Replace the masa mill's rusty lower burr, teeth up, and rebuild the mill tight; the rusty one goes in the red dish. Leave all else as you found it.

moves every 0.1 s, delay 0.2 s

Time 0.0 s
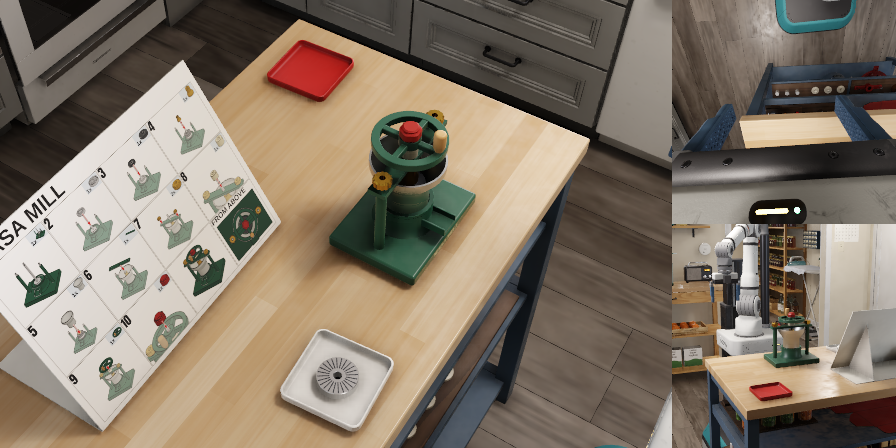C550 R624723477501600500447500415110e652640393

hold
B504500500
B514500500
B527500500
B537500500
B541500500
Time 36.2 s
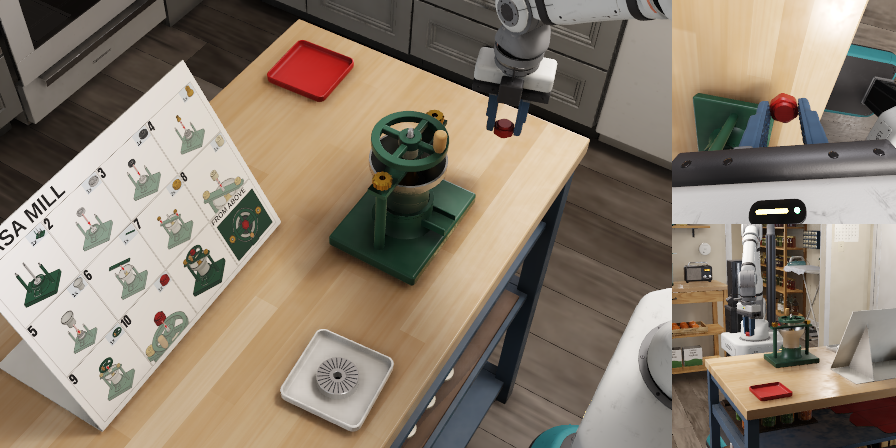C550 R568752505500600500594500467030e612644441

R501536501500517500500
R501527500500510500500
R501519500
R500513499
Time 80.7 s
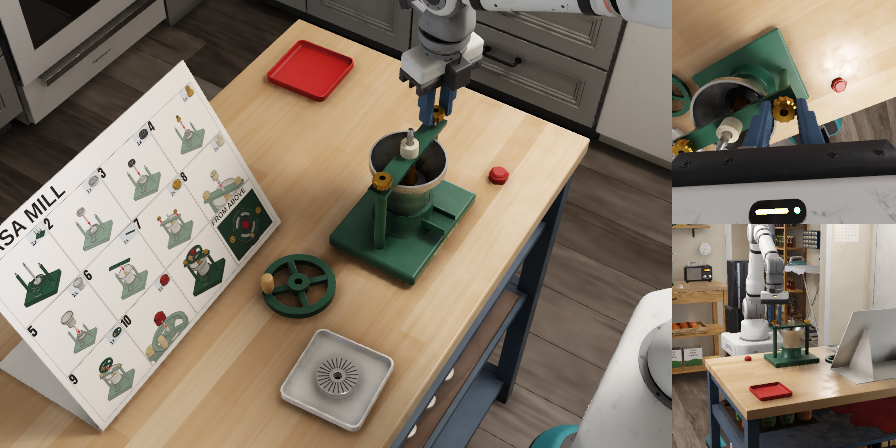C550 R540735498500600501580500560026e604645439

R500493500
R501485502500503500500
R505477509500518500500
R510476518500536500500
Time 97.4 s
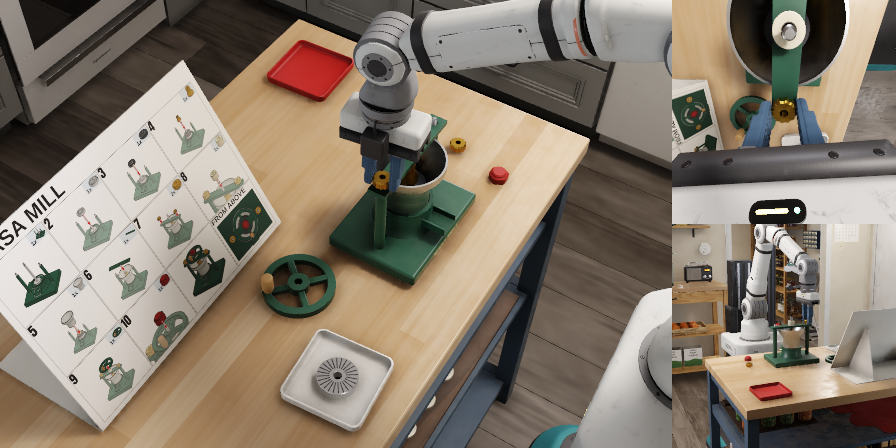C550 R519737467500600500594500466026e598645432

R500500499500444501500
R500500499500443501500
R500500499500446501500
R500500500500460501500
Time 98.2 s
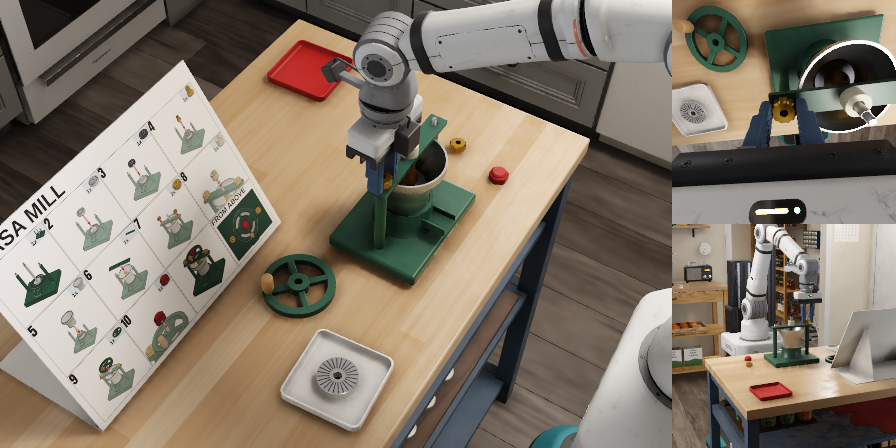C550 R519737467501600500557500582027e598645432

hold
hold
hold
hold
hold
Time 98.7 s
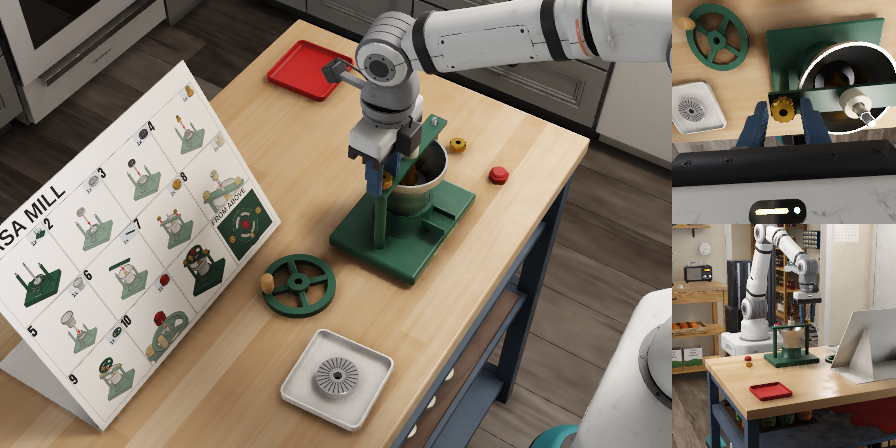C550 R520737467500600500557500582035e598645431

R500500500500523500500
R500500500500546500500
R500500499500557500500
R500499499499557500500
R500499500499557500500
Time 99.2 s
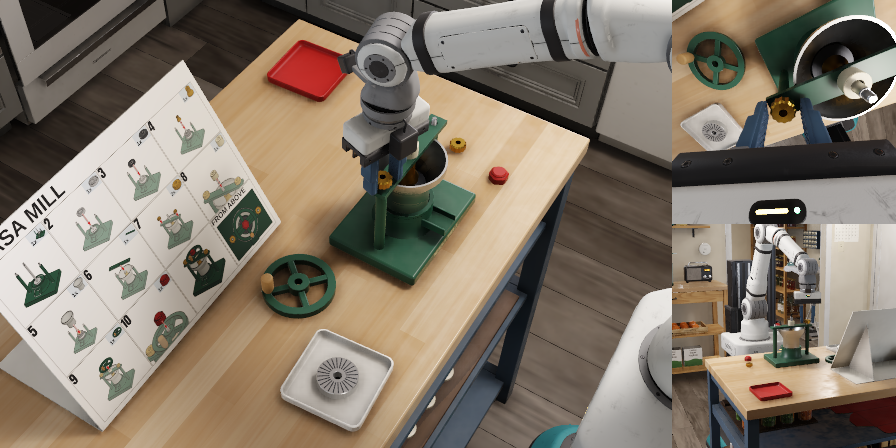C550 R520737467500600500585500553035e598645431

R500500501499557500500
R500500500500557499500
R500500500500558499500
R500500500500558500500
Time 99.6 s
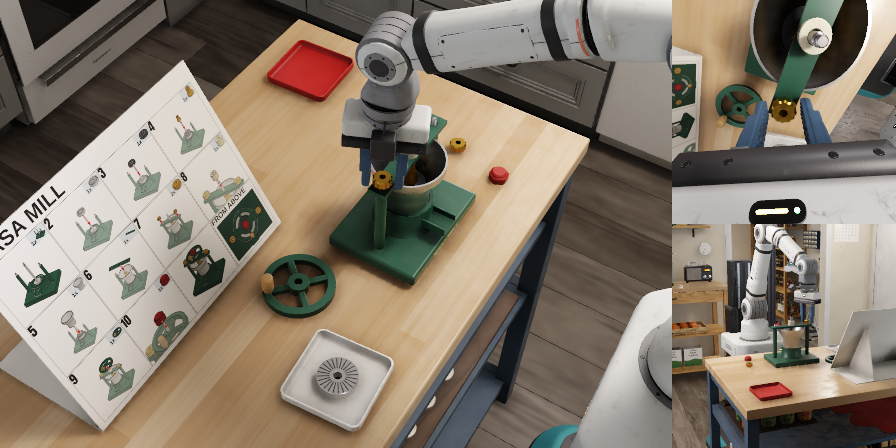C550 R520737467499600500597500474035e598645431

R500500500499558500500
R500500500499557500500
R500500500500557500500
R500500500500557500500
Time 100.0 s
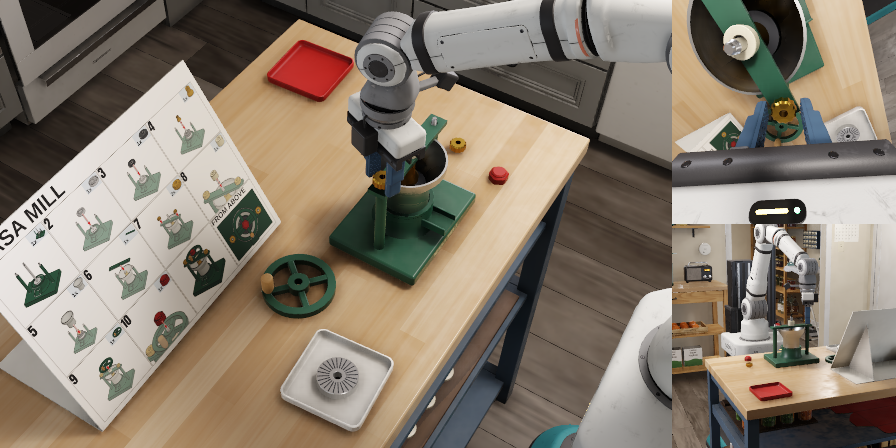C550 R520737467500600500546500411035e598645432

R500499499500557500500
R500500500499558500500
R500500500499558500500
R501500500499557500500
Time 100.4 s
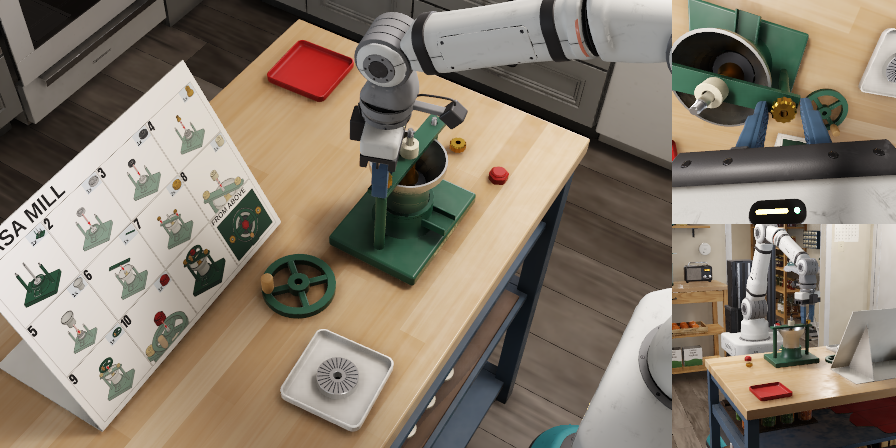C550 R519737467500600501467500406035e598645431

R500499500500557500500
R500499500500558500500
R500500500500558500500
R500500500499557500500
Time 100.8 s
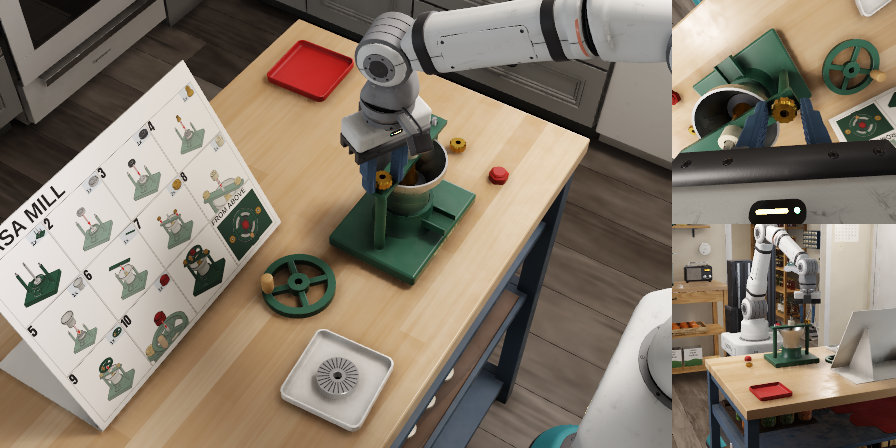C550 R519737467500600500408500460035e598645431

R500500500499557500500
R500500500499557500500
R500500500500557500500
R500500500500558500500
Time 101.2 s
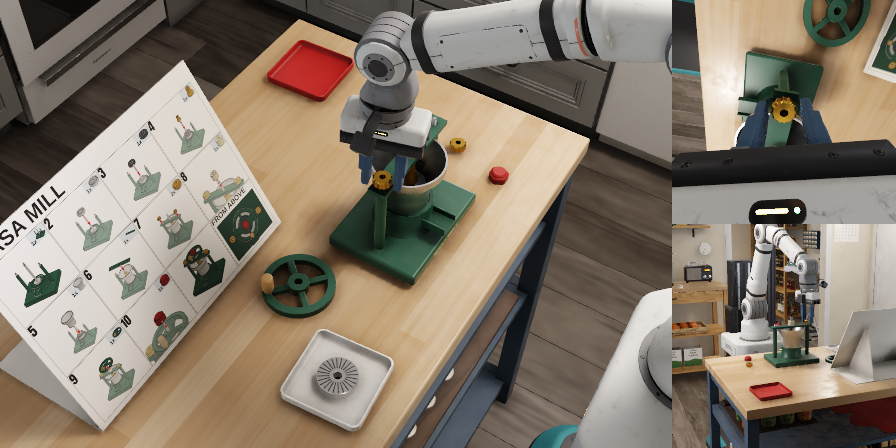C550 R519737467500600500408500540035e598645432

R500500500500558500500
R501500500500557500500
R500499500500553500500
R500499499500535500500
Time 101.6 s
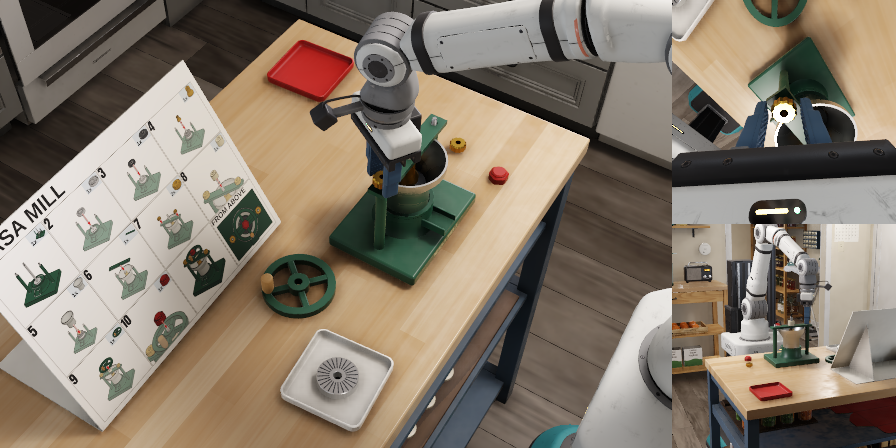C550 R519737467500600500467500595035e598645432

hold
hold
R500500500500500500479
hold
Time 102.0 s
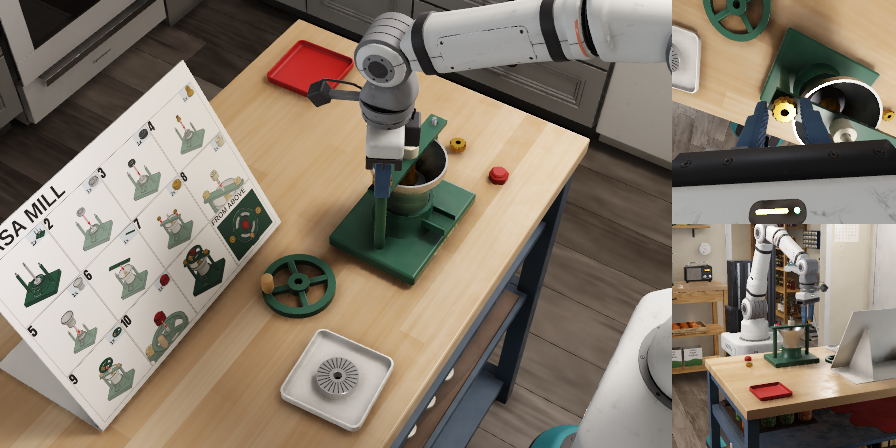C550 R520737467500600500508500600035e598645431

hold
hold
hold
hold
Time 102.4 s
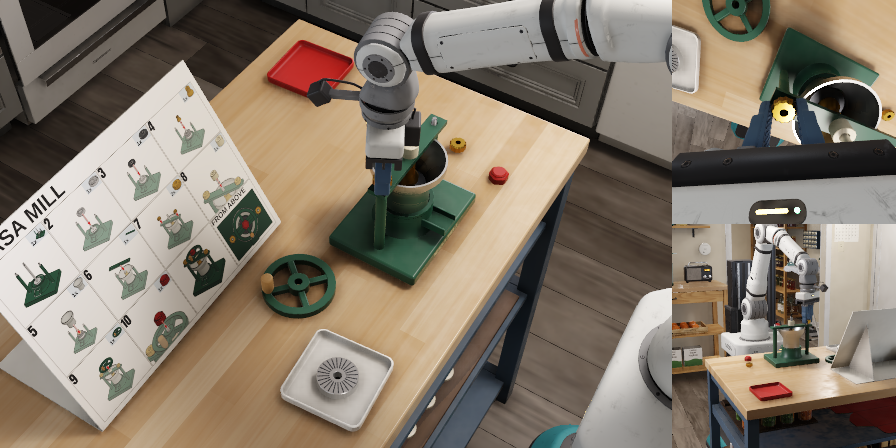C550 R520737467500600501508499600026e598645431

R500500500500477500500
R500500500500455500500
R500500500500444500500
R500500500500444500500
R500500500500444500500
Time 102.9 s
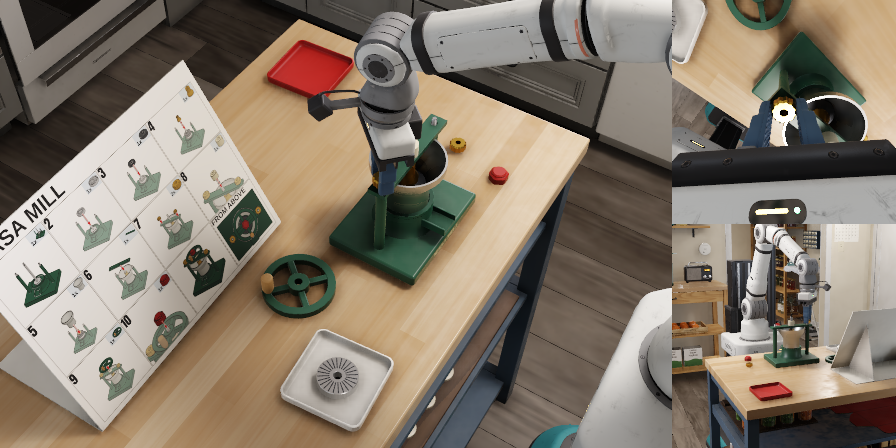C550 R520737467500600500468500595026e598645431

R500500500500444500500
R500500500500443500500
R500500499500443500500
R500500499501444500500
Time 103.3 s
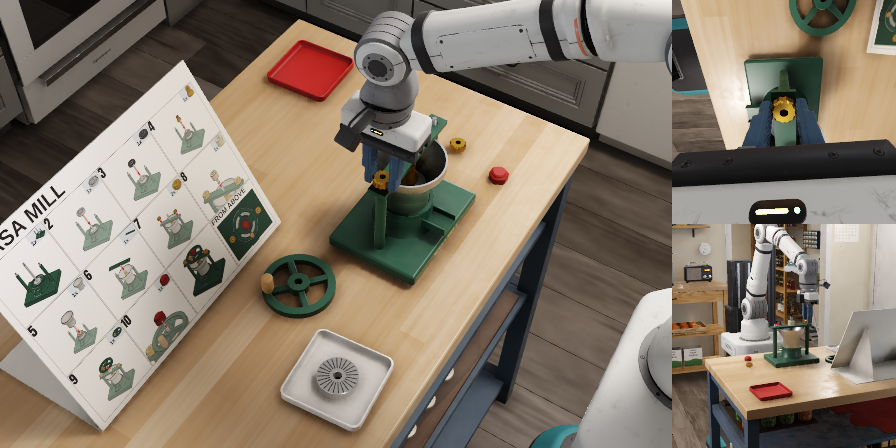C550 R519737467500600500410500543026e598645432

R500500499501444500500
R500500499500443500500
R500500499500443500500
R500500499500444500500
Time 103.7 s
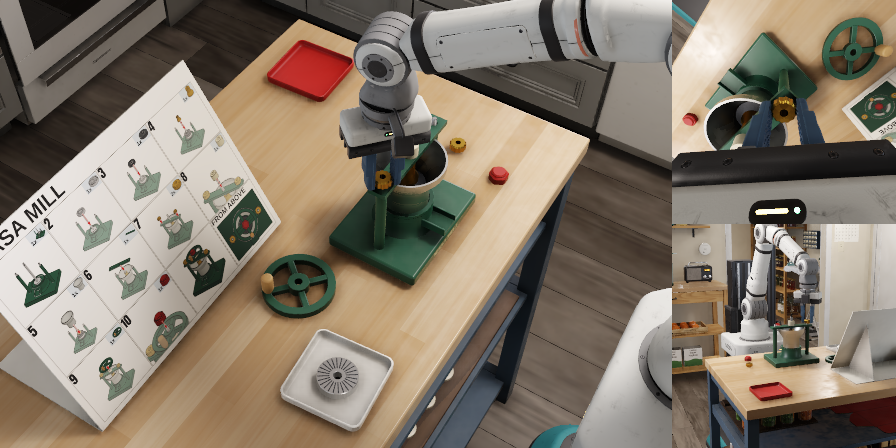C550 R519737467500600500407500464026e598645432

R500500500500444500500
R501500500500444500500
R501500500500443500500
R501500500500443500500
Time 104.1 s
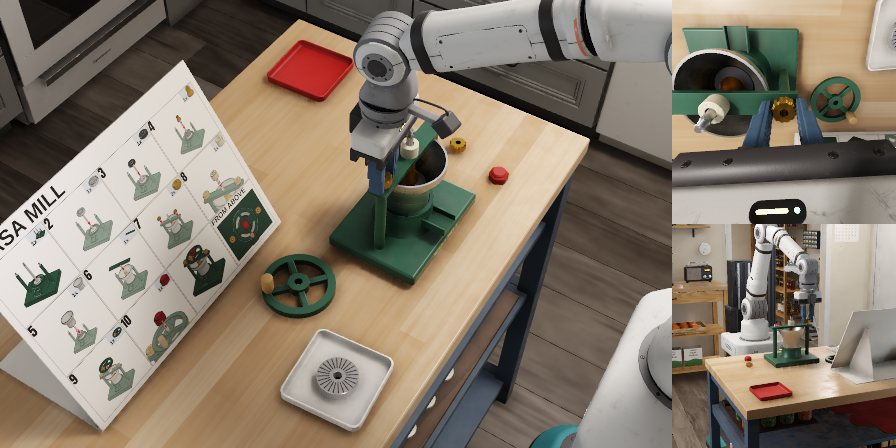C550 R519737467500600500462500408026e598645432

R501500500500444501500
R501500500500444501500
R501500500501443500500
R501500500501443500500
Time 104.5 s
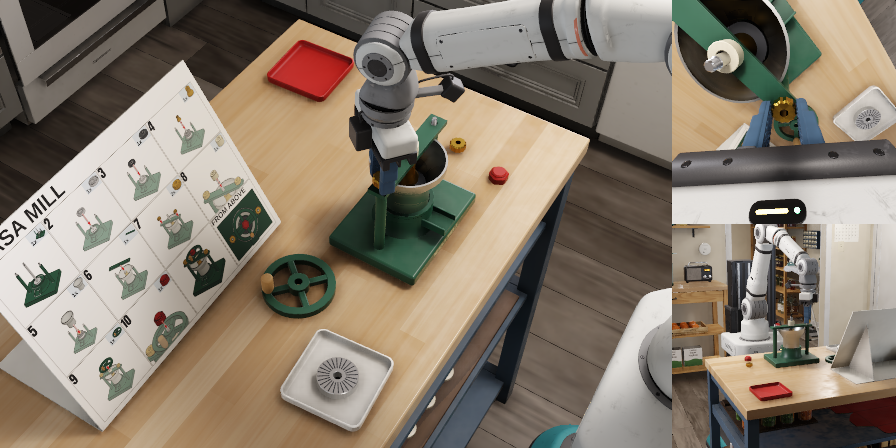C550 R519737467500600500540500408026e598645432

R501500500501444500500
R500500500501444500500
R500500500500444501500
R500500500500443501500
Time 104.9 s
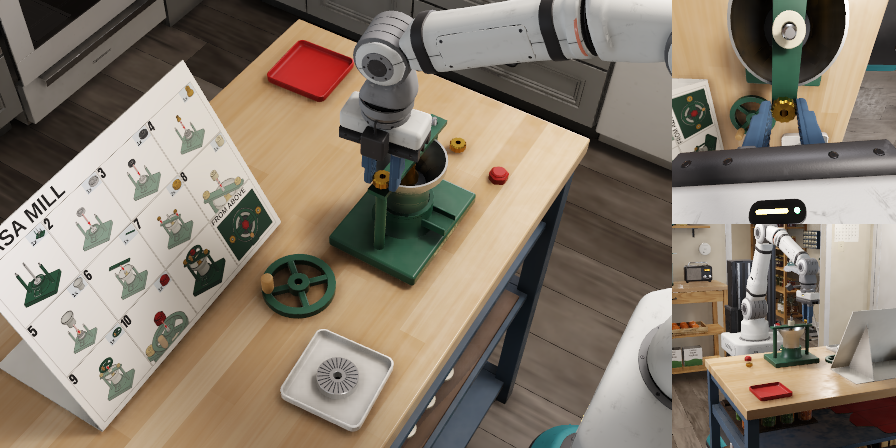C550 R519737467500600500594500466026e598645432

R500500500501443501500
R500500500501444501500
R500500500500447501500
R500500500500460500500
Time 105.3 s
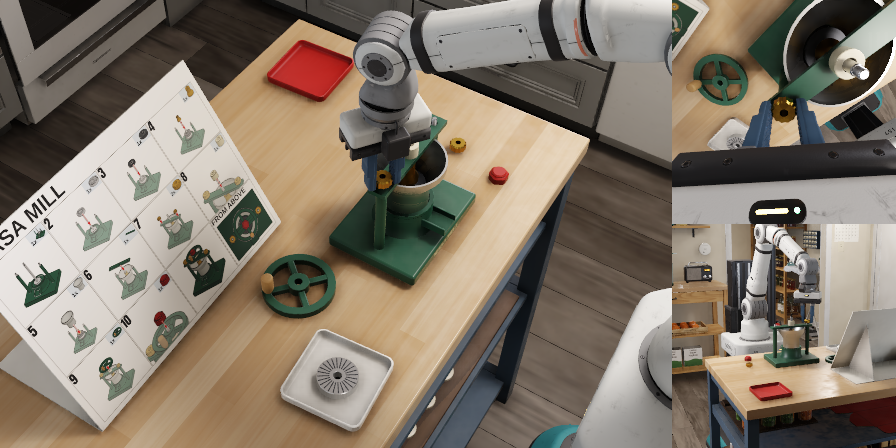C550 R519737467500600500590500544026e598645432

R500500500500476500510
R500500500500489501509
hold
R500500500500500500500
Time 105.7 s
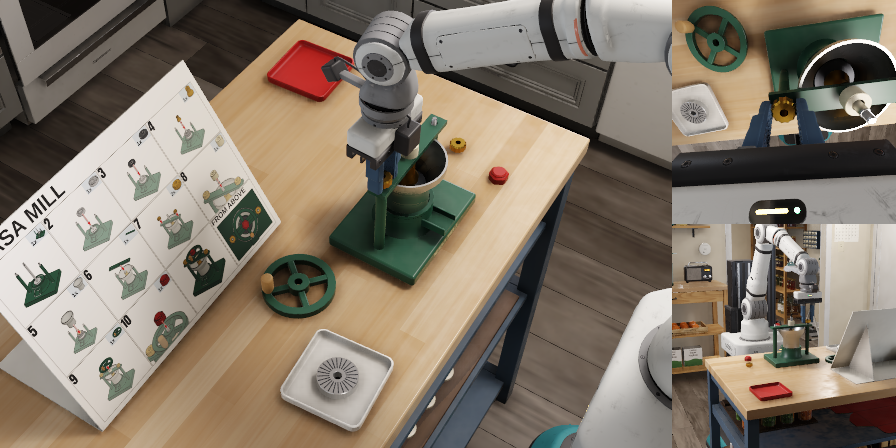C550 R519737467500600500557500582027e598645432

R500500500500504500500
R500500500500522500500
R501499500500542500500
R501499500499553500500
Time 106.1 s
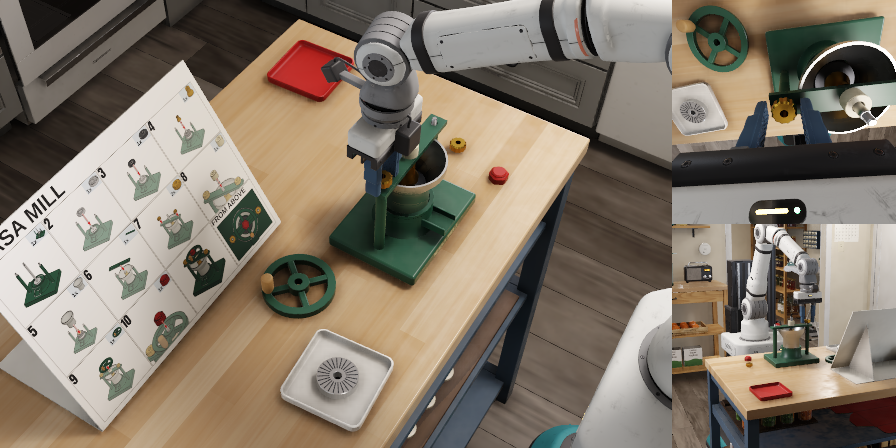C550 R519737467500600500560500580035e598645432

R500500500499555500500
R500500500500555499500
R500500500500554499500
R500500499500554500500
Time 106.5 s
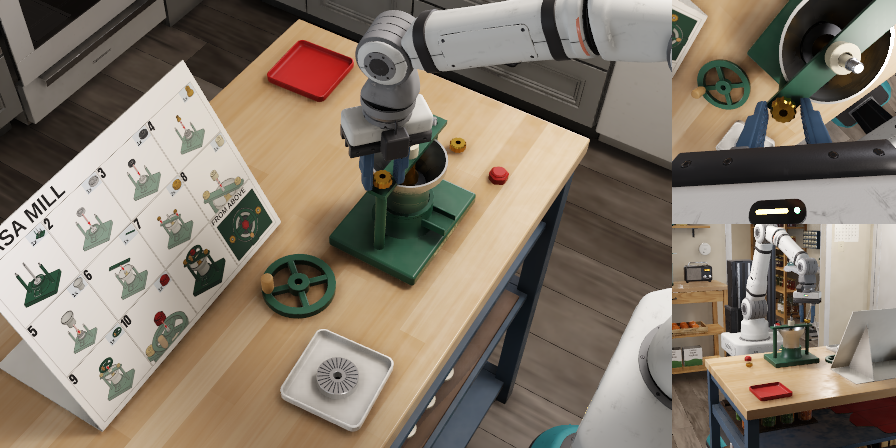C550 R520736467500600500598500518035e598645431

R500500500500555500500
R500500500500555500500
R500500500499555500500
R500500500499555500500
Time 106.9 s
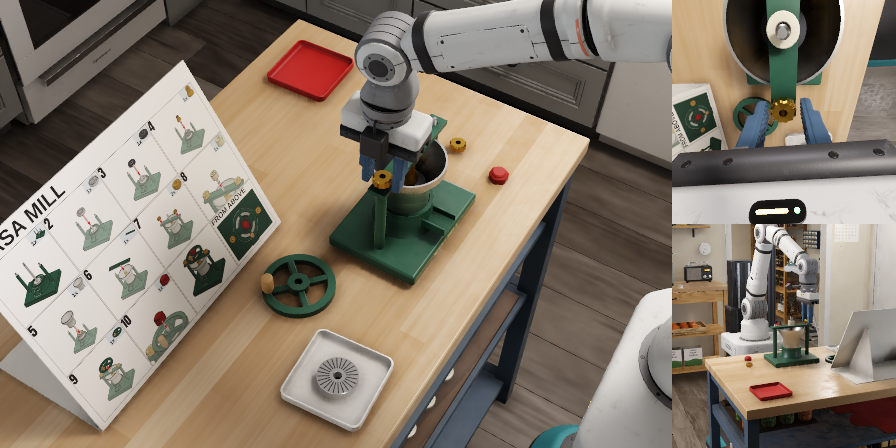C550 R520736467500600500582500443035e598645431

R500499500500555500500
R500500500500555500500
R500500500500554500500
R501500500499554500500
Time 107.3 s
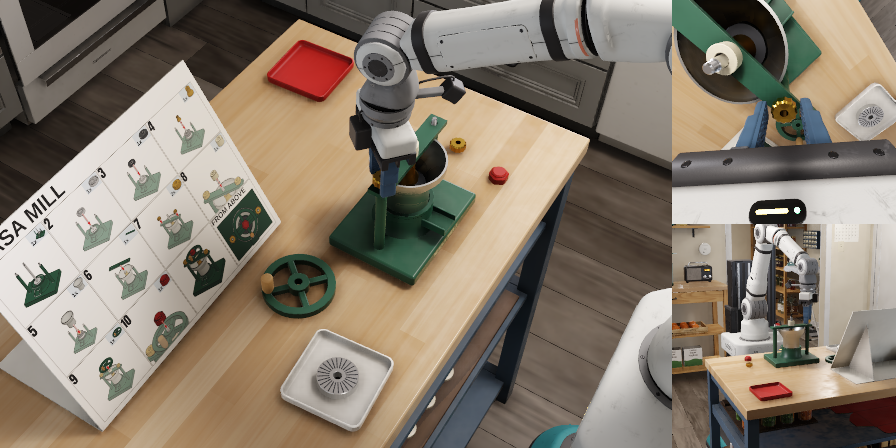C550 R519736467500600500518500402035e598645431

R500500500499555500500
R500499500499555500500
R500499500500555500500
R500500500500555500500
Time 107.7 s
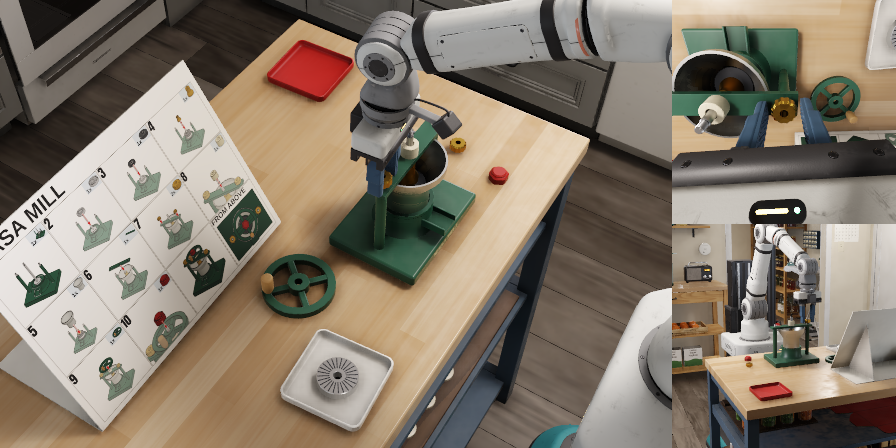C550 R520737467500600500443500418035e598645431

R500500499500555500500
R500500500499555500500
R500500500499555500500
R500500500499554500500
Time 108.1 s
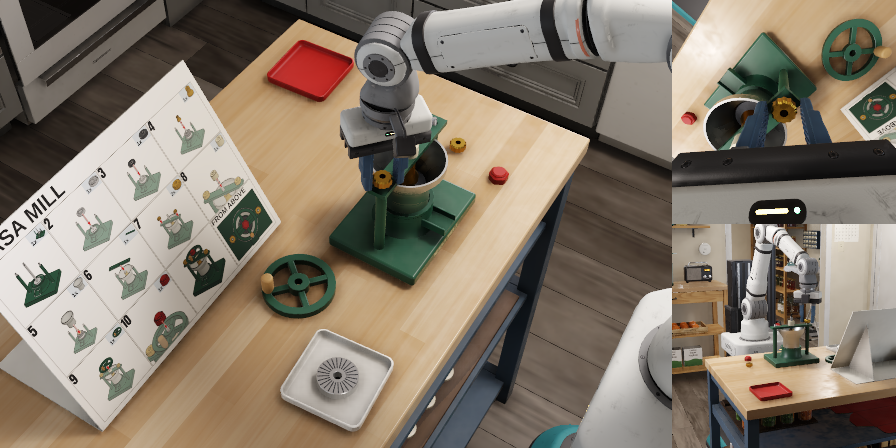C550 R519736467500600500402500482035e598645431

R500500500500551500500
R500500500500533500500
R501500500500513500500
hold
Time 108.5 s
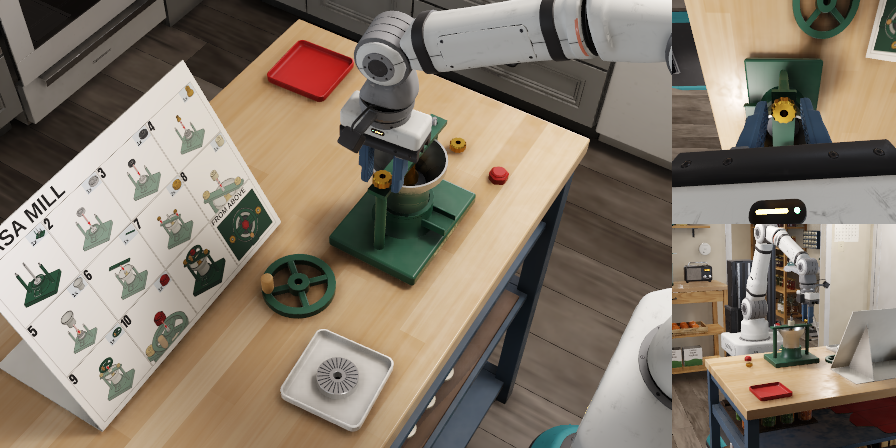C550 R519737467500600500415500553035e598645432

R500499500500500500479
hold
hold
hold
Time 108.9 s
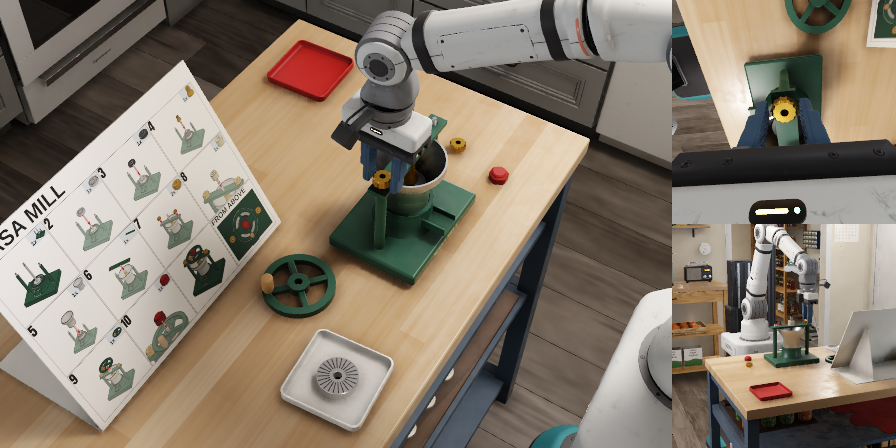C550 R520736467500600500418500557029e598645431

hold
hold
R500500500500477500500
R500500500500453500500
R500500500500442500500
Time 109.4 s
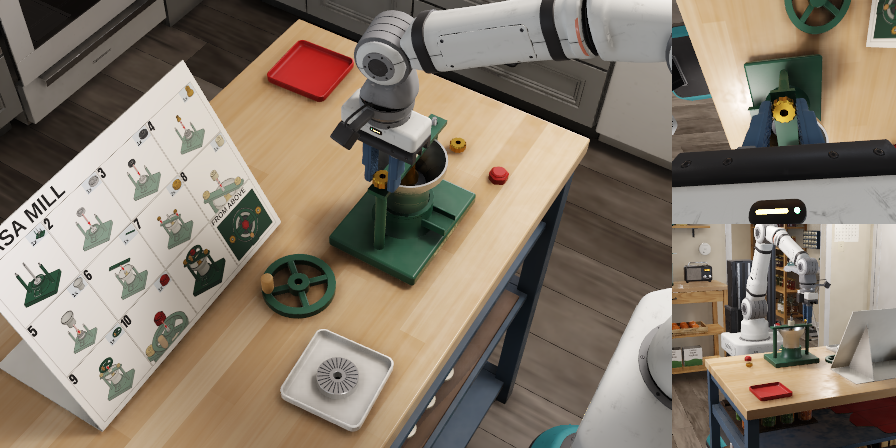C550 R519736467500600500416500555026e598645431

R500500500501442500500
R500500500501442500500
R500500500500441500500
R500500500500441500500
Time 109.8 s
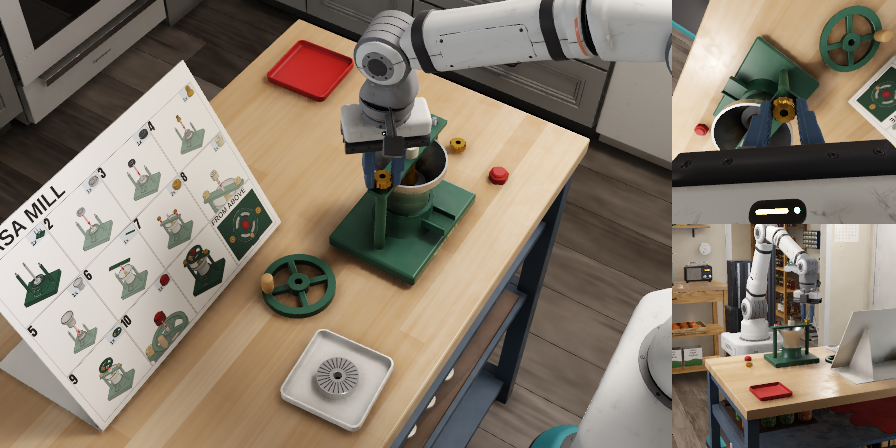C550 R519736467500600500403500477026e598645432

R500500500501441501500
R500500500500442501500
R500500500500442500500
R500500500501441500500
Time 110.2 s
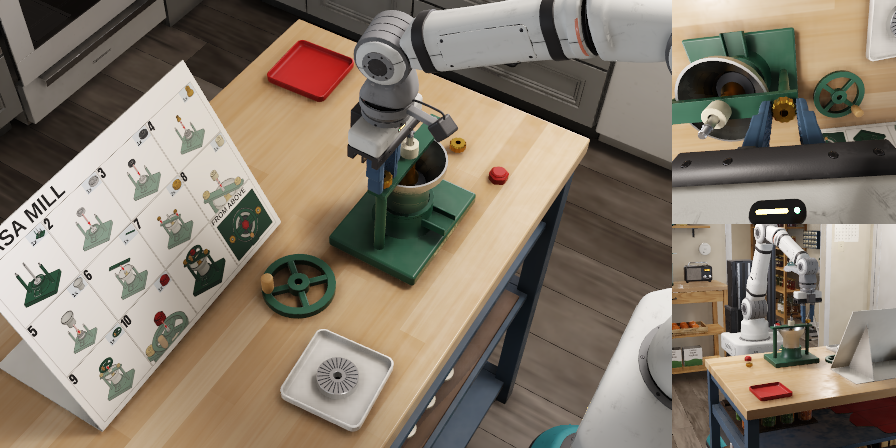C550 R519736467500600500452500412026e598645432

R500500500500441500500
R500500500500441500500
R500500500501442501500
R500500500501442501500
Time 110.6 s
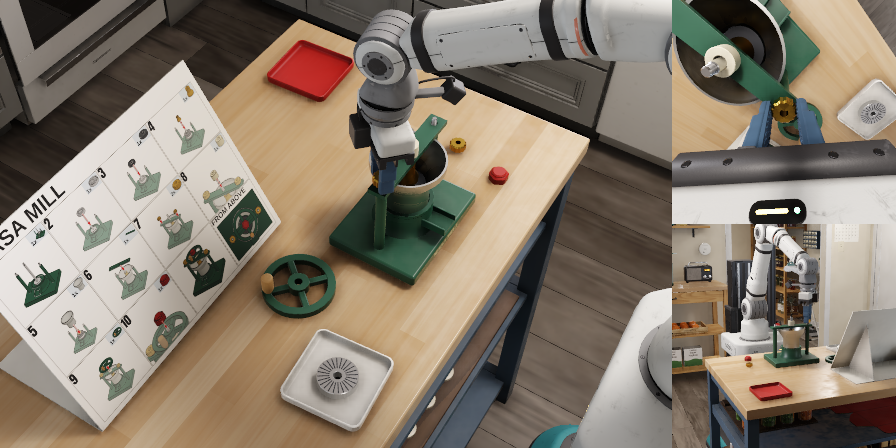C550 R519736467500600500533500406026e598645432

R500500500501441500500
R500500500501441500500
R500500500500441501500
R500500500500442501500
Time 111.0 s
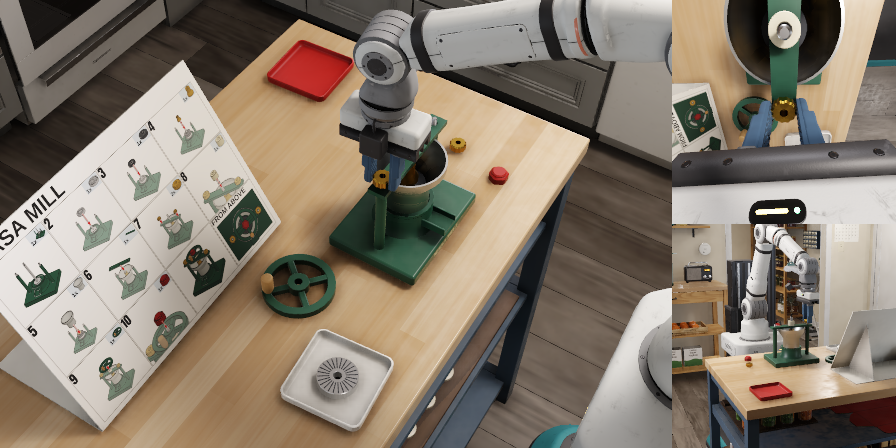C550 R519736467500600500592500462026e598645432

R500500500501442501500
R500500500501441501500
R500500500500444501500
R500500500500459500500
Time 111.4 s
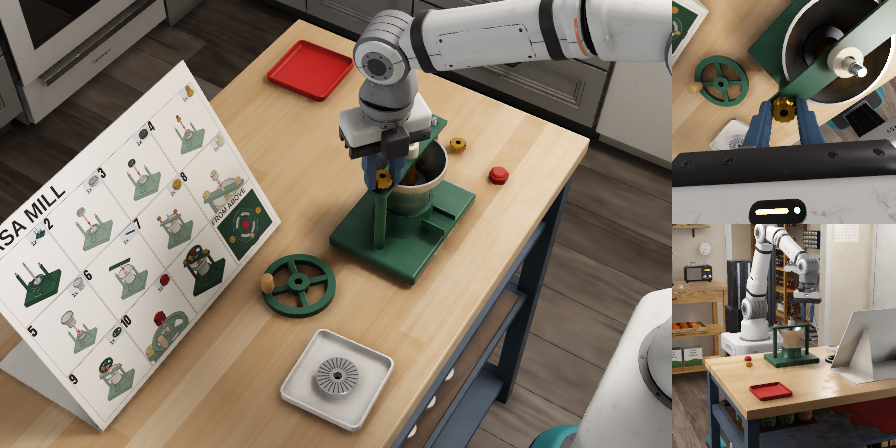C550 R519736467500600500590500543026e598645432

R501500500500476500510
R501500500500489501509
hold
R500500500500500500500
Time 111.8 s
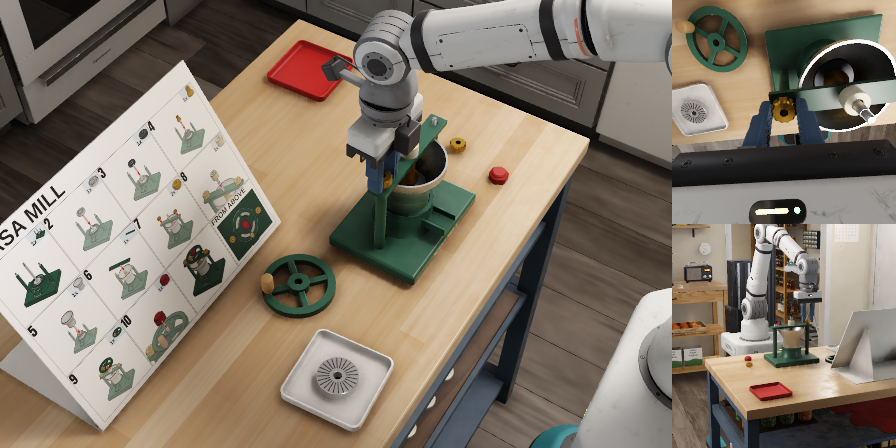C550 R520736467500600500557500582028e598645432

R500500500500504500500
R500500500500524500500
R500500500500545500500
R500500500499556500500
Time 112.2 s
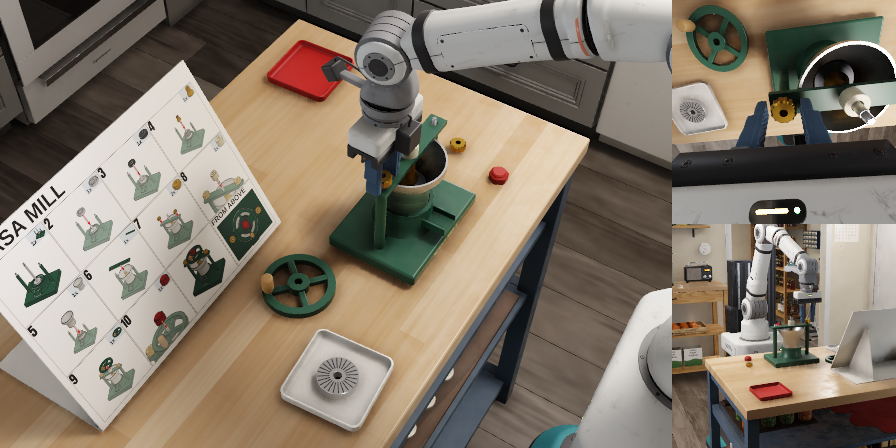C550 R520736467500600500560500580035e598645431

R500500500499558500500
R500499500500559500500
R500500499500558499500
R500500499499558500500
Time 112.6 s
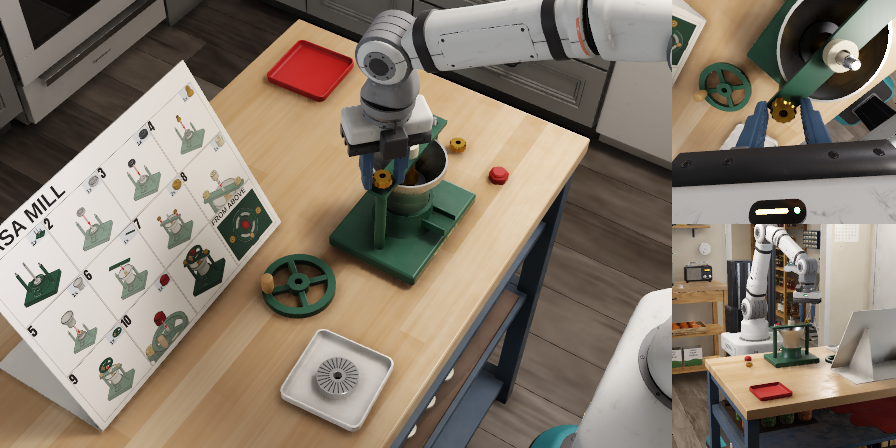C550 R520736468500600500599500513035e598645431

R500500500499559500500
R500499501500559500500
R500500500500558499500
R500500500500558500500
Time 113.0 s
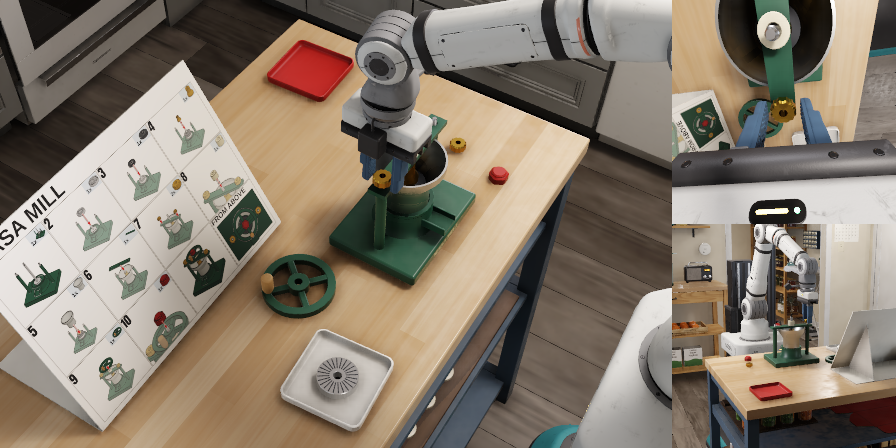C550 R520736467500600500576500435035e598645431

R500500500499559500500
R500500500499559500500
R500500500499558500500
R500500500500558500500
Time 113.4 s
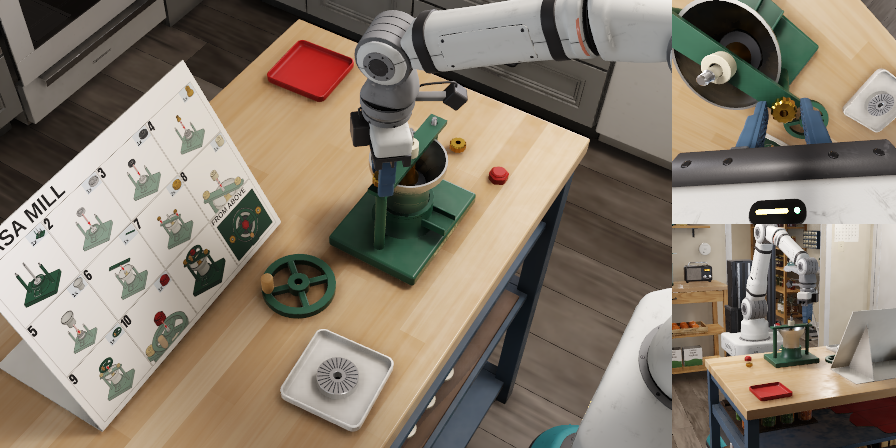C550 R520736467500600500502500400035e598645431

R501499500500559500500
R500500500500559500500
R500500500499558500500
R500500500499558500500
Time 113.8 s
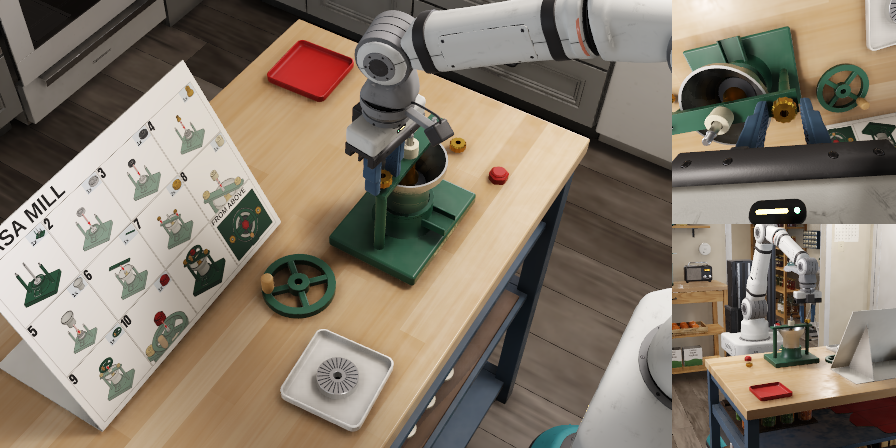C550 R520736467500600500427500431035e598645431

R500500500499555500500
R500500500500535500500
R500500500500514500500
hold
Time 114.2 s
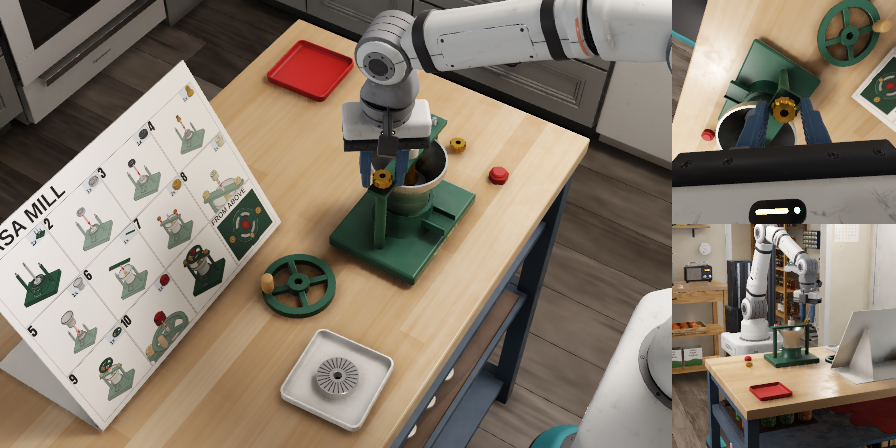C550 R519736467500600500400500503035e598645431

R501499500500500500479
hold
hold
hold
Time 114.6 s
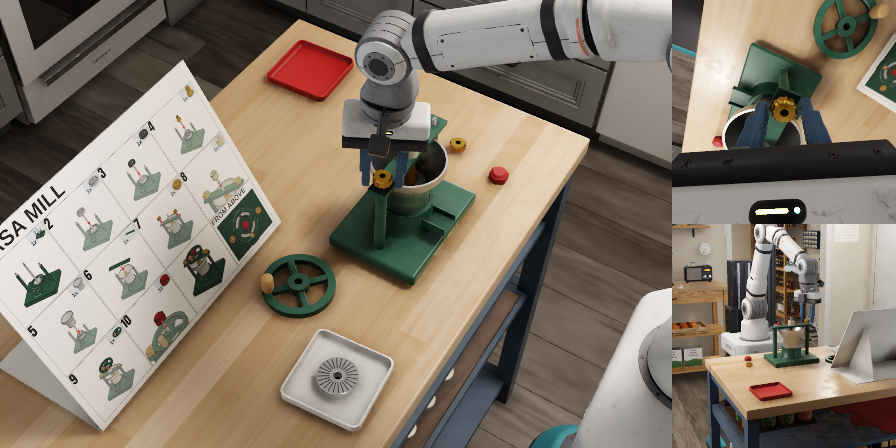C550 R520736468500600500400500508035e598645431

hold
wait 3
R500500499500477500500
R500500499500453500500
R501500499500442500500
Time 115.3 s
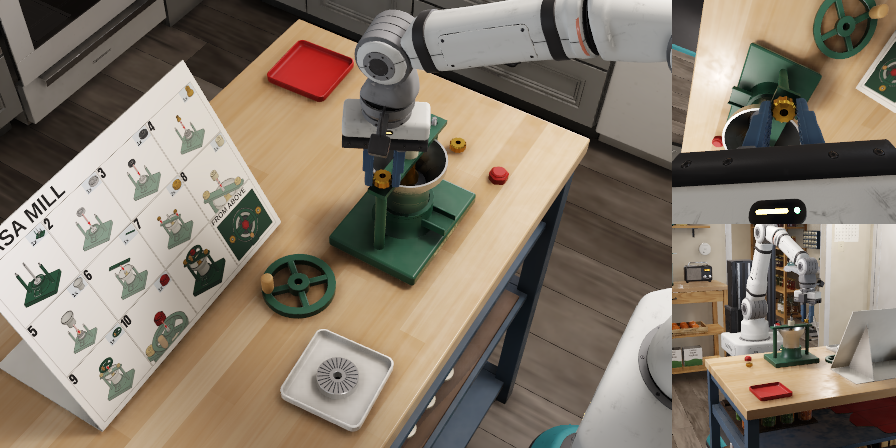C550 R519736468500600500400500508026e598645431

R501500499501441500500
R501500500501441500500
R501500500501441500500
R501500500500442500500
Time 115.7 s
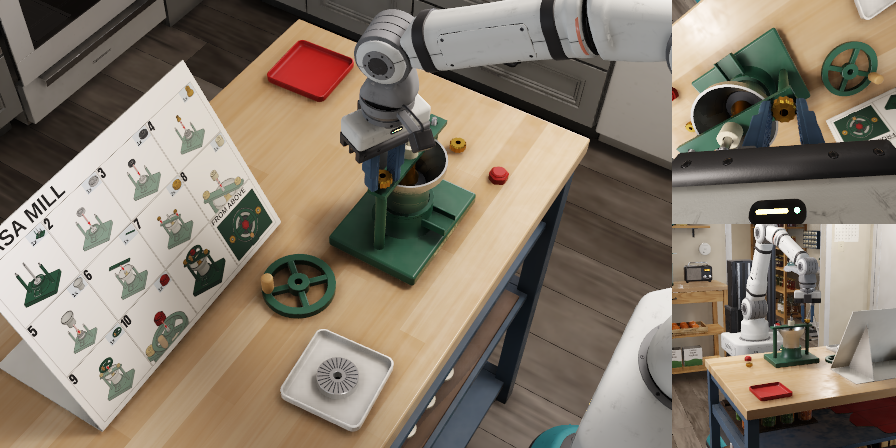C550 R519736467500600500421500439026e598645431

R501500500501442500500
R501500500501441500500
R501500500501441500500
R501500500501441500500
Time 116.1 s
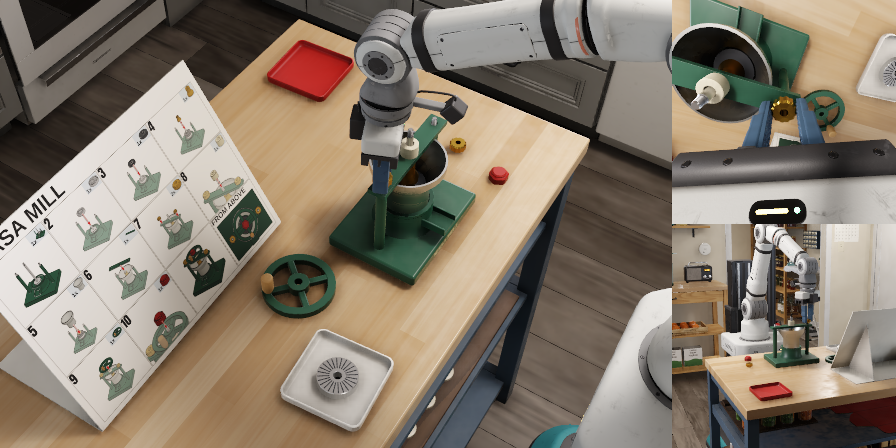C550 R519736467500600500492500400026e598645431

R501499500501442500500
R501499500501442500500
R501499500501441500500
R501498500501441501500
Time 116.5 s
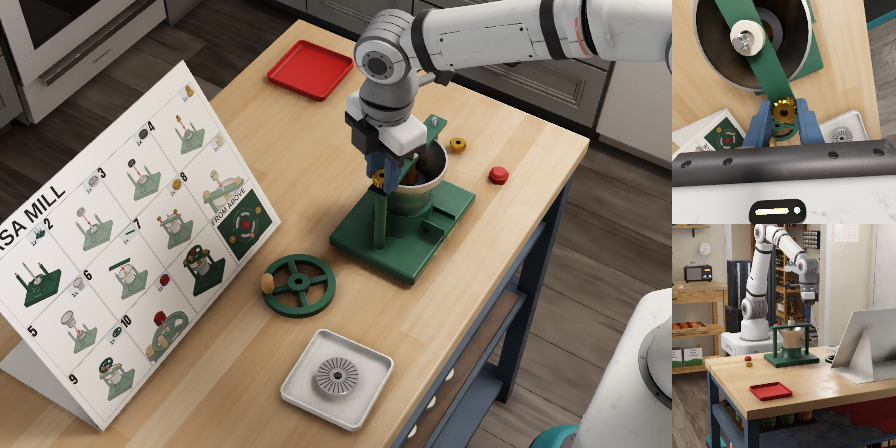C550 R519736467500600500569500427026e598645432

R501498500501441501500
R501498500501441501500
R501497500501441501500
R500497500500442501500
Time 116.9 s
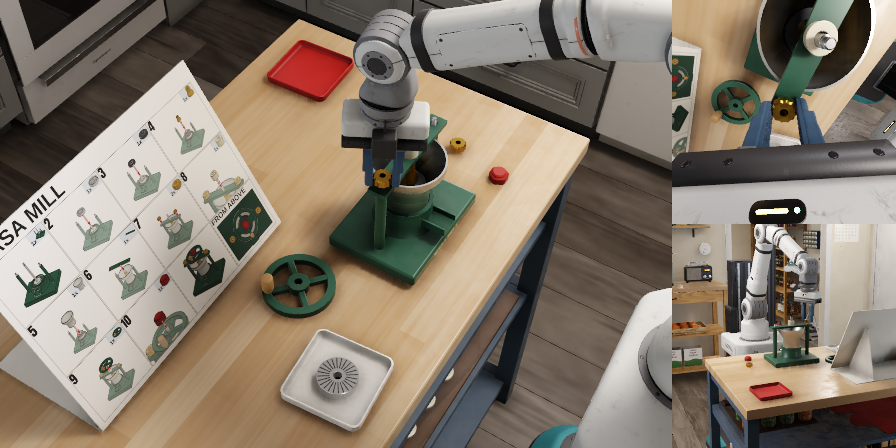C550 R519736467501600500600499503026e598645431

R500498500500446500500
R500499501500465500500
R500499500500486500500
hold
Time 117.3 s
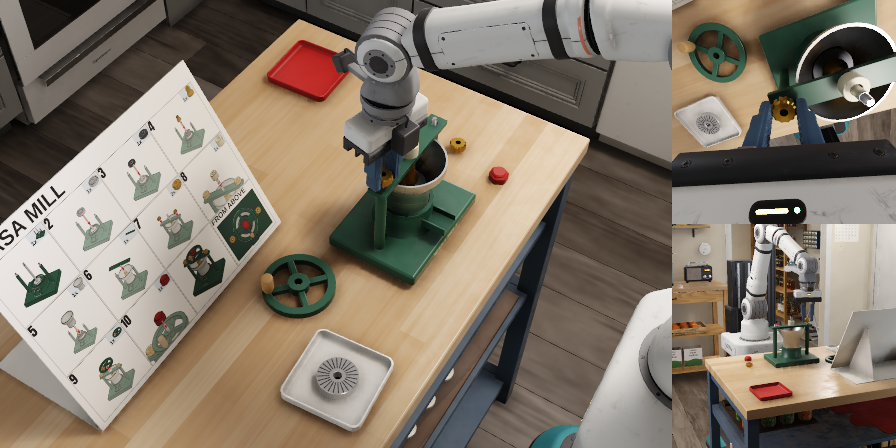C550 R520735467500600500567500575026e599645431

hold
R500493500
R500485499500502500500
R501481490500511500500
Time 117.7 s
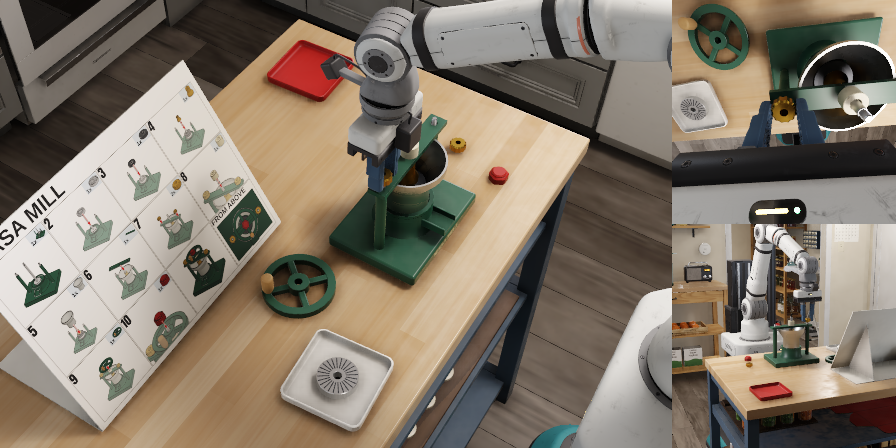C550 R520735467500600500557500582026e599645431

R501485478500523500500
R502498463500537500500
R502514453500547500500
R501531452499553500500
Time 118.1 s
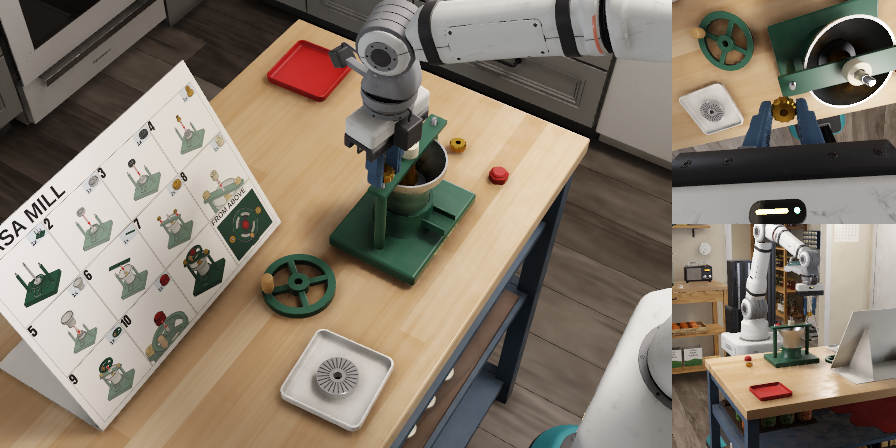C550 R520729461500600500574500568026e601644429

R501543459499555500500
R501553469499555500500
R501556477499554500500
R501554485499551500500
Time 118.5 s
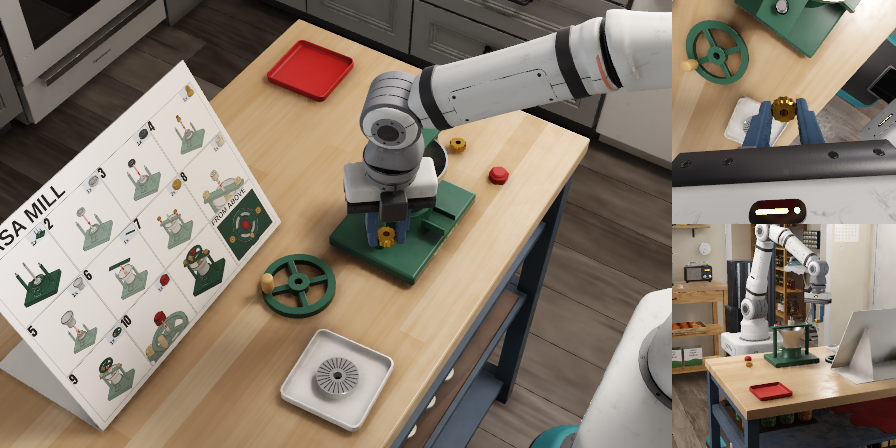C550 R520743443500600501600500499026e602643424

R501550491500546500500
R501544496500539500500
R500536498500532500500
R500527499500519500500
